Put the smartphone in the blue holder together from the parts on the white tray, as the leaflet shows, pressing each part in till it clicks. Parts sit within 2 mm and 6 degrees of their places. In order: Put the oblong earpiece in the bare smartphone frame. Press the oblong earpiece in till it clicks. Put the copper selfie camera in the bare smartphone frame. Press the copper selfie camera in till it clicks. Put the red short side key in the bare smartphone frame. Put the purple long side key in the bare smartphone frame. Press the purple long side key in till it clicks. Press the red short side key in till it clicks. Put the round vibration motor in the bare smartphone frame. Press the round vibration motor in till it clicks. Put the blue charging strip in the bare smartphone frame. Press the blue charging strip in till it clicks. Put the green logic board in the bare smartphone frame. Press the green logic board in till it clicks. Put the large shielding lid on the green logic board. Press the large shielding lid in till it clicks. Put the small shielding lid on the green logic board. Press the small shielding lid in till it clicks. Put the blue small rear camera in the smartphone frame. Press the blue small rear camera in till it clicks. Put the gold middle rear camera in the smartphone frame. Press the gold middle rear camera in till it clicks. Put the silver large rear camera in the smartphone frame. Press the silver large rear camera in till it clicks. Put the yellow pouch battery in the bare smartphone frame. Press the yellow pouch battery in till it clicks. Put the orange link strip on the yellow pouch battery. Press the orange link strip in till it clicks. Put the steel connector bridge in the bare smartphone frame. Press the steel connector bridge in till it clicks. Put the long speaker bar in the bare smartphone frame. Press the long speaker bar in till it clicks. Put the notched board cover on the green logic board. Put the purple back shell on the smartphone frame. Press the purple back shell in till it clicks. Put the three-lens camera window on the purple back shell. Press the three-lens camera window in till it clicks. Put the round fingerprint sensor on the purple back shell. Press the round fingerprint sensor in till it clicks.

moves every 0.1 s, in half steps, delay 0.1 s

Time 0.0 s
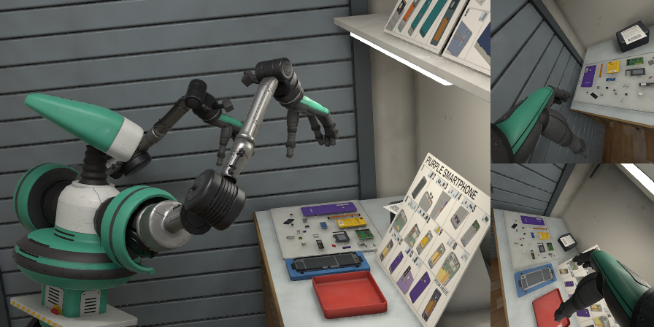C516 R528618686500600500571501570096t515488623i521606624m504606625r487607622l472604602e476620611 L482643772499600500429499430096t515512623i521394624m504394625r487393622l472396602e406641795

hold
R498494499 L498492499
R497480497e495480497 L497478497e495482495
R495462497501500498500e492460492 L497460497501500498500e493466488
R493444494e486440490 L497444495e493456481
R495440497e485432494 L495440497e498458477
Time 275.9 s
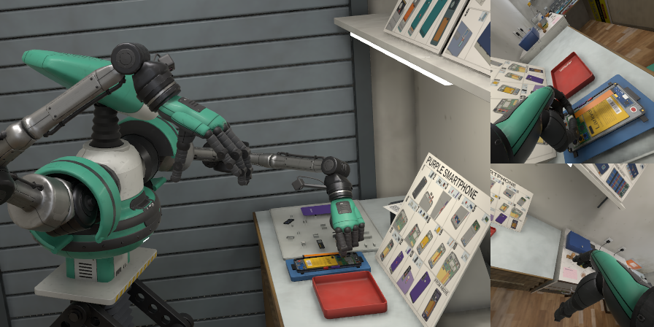C516 R480590549499600500597501475096t515488623i521606624m504606625r487607622l472604602e384584558 L545694701500600500495500600001t517466607i519444608m507455564r490458558l478459552e479643775

L500510497501518499500
hold
L500500500500502500500
hold
hold
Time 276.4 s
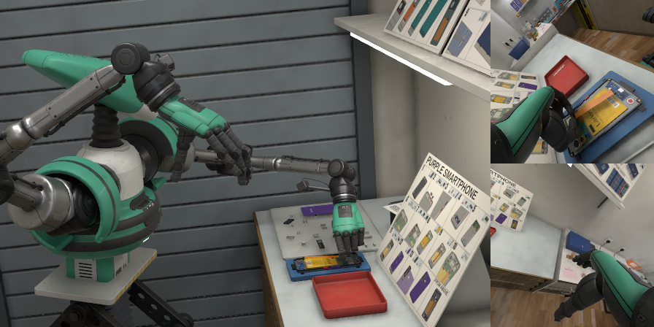C516 R480590549499600500597501475096t515488623i521606624m504606625r487607622l472604602e384584558 L545696701500600500506500600001t517466607i519444608m507455564r490458558l478459552e482644772

L497506500500492494500
L496512499500484492500
L496514502501482490500
L497510500500486492500
L497508500500490492500t501496498i501504498
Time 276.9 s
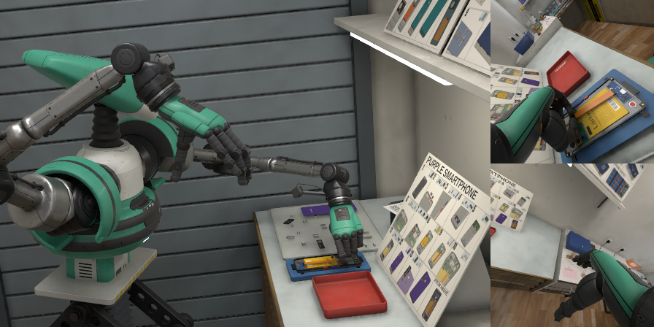C516 R480590549499600500597501476096t515488623i521606624m504606625r487607622l472604602e384584558 L545698701505600501497500600001t517466607i519444608m507455564r490458558l478459552e479644775

L497506500500492494500
hold
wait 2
Lt500498499i500502499
Lt499500500i500501500
Lt500501500i500499500
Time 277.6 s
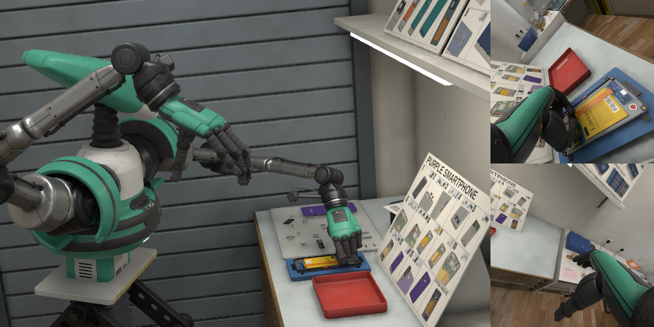C516 R480590549499600500597501475096t515488623i521606624m504606625r487607622l472604602e384584558 L545699701508600501492500600001t517466607i519444608m507455564r490458558l478459552e477644777

Lt500502500i500498500
Lt501503500i500497500
Li499495500m500501504r500500502l500500502
Lt501500500m500500506r500500504l500500503
Lm500500506r500500504l500500503
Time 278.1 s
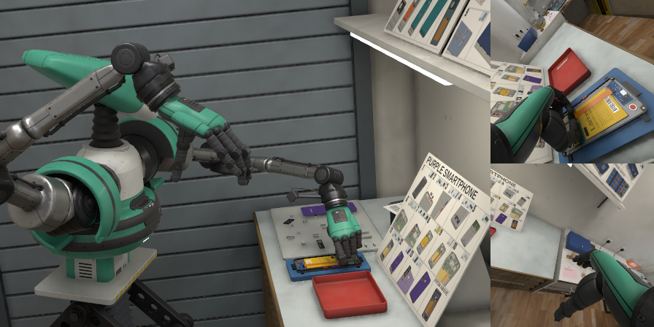C516 R480590549499600500597501475096t515488623i521606624m504606625r487607622l472604602e384584558 L545699701508600501492500600005t517469607i519441608m507456565r490458558l478459553e477644777

L500496500m500500505r500502505l501502504
L500490500m500500502
L487484499500500503500t500495500i501505500m500500503r500501504l501501503
L466476496499500507500e491482516
L450472492499498510500i501505500
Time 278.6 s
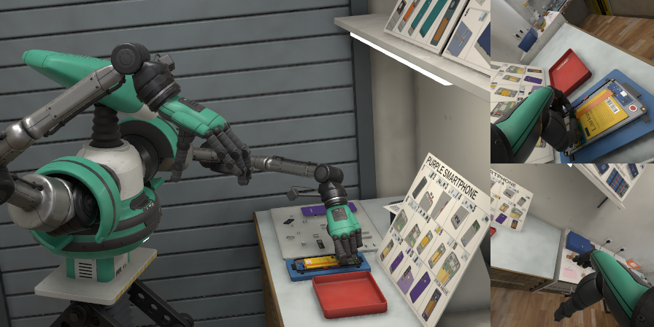C516 R480590549499600500597501475096t515488623i521606624m504606625r487607622l472604602e384584558 L544697701508600501492500600004t518467607i518439608m507456572r490460565l479461559e477643777

L447472493498498511500i500505500
L459482495499500510500t500499500i500505500
L480490498t500498500i500505500
Lt500497500
Lt500496500i500501499
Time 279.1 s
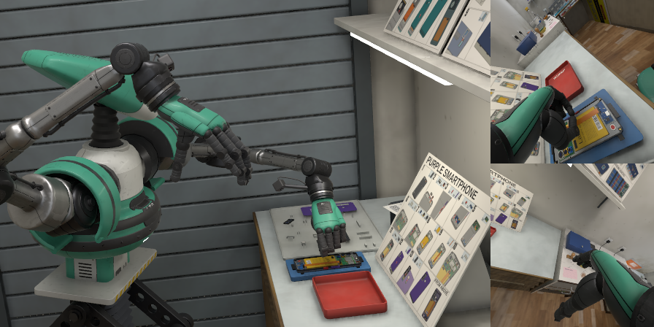C516 R480590549499600500597501475096t515488623i521606624m504606625r487607622l472604602e384584558 L533692699501600500492500600000t518462607i519448609m507456574r490460566l479461559e474640781

Lt500495500
L500506500t500499498i500503498r500500499
L500520500t501499498i501504498m500500497r500500497l500500498
L501528499500498500500l500500497
L501528499t500498499m500500497r500500497
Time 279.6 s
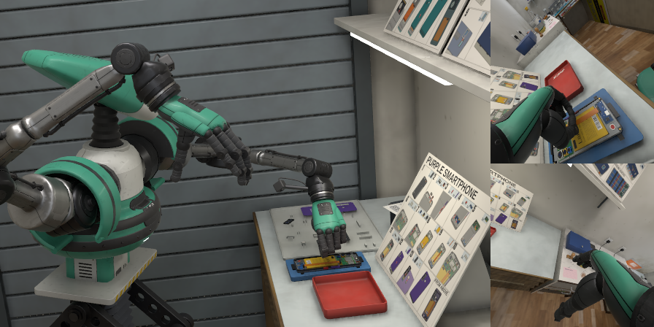C516 R480590549499600500597501475096t515488623i521606624m504606625r487607622l472604602e384584558 L534693699500600500492500600000t518460606i519449608m507456573r490459565l479461559e474640781

L501522499m500500497r500500497l501499498
L500518500r500499498
L500512500500500500500l500499499
L500510500m500500499r500499499l500500499
L500508500t500496498i500504498m500500498r500500498l500500499
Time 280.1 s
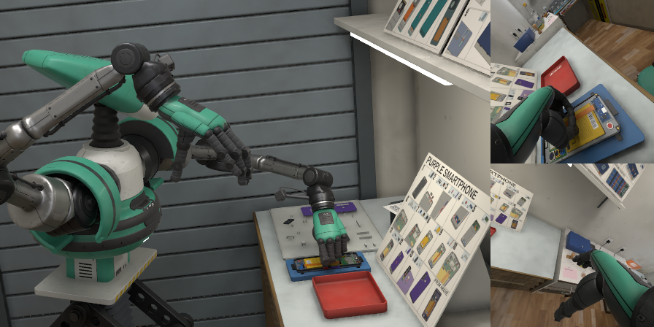C516 R480590549499600500597501476096t515488623i521606624m504606625r487607622l472604602e384584558 L534699699500600500491500600000t517461606i520449608m507456569r490459561l479460556e474642780

L500508500m500500497r500499498l500500498
Lr500499498
Lm500500498r500499498l500499498
Lt501496499
L499504501
L499496501r500500499
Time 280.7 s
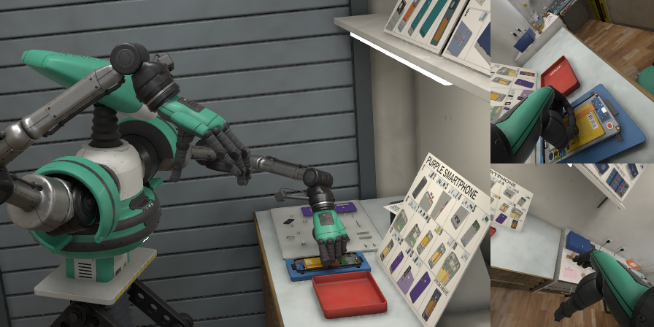C516 R480590549499600500597501476096t515488623i521606624m504606625r487607622l472604602e384584558 L534699699500600500491500600000t517460606i519450607m507456565r490458558l478459553e474642780

L499484501
L500472500m500500499
L500464500
L500468500
L499476501
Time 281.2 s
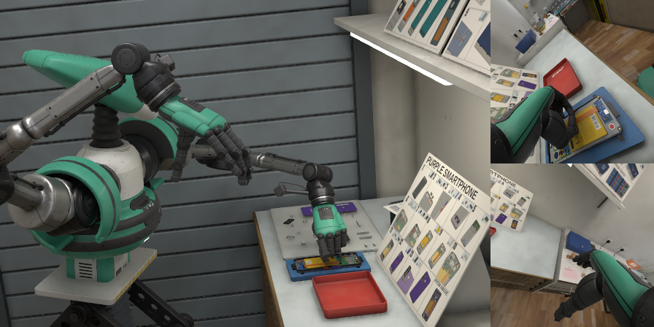C516 R480590549499600500597501476096t515488623i521606624m504606625r487607622l472604602e384584558 L534694699500600500491500600000t517460606i519450608m507456565r490458557l478459552e474641781

L500486500
L500494500
Lt500497498i500502498
Lt500498499i500502499m500500501r500500501l501501501
L498498509500502500500t500499499i500501499m500500502
L491494530500504500500t500502500i500497500m499499503r500500502l501501502
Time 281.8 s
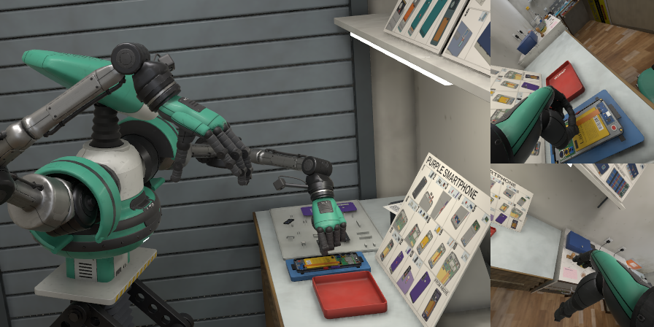C516 R480590549499600500597501476096t515488623i521606624m504606625r487607622l472604602e384584558 L534691699500600500491500600000t517460606i519449608m507456564r490458558l478459552e474640781

L483492557500508500500t500506500i499492500m499500504r500503504l500501503
L476494583501514501500t500507501i499490500m500503505r500503505
L471496598501516501500t500505500m500502505
L468498603500518500500r500500502l500500502
L468500603500518500500r500500502
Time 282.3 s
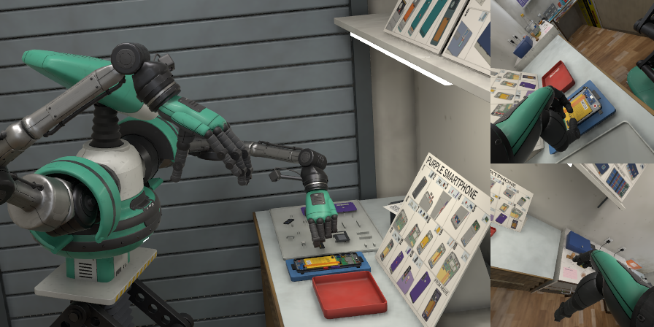C516 R480590549499600500597501476096t515488623i521606624m504606625r487607622l472604602e384584558 L529690715500600500499500600003t517467607i518439608m506458571r490461563l478461556e466634788

L469502605501518501500m500499502
L469504605501518501500r500499501l501500502
L470506605500518503500r500499501
L471508603500518503500
L472512596501518501500
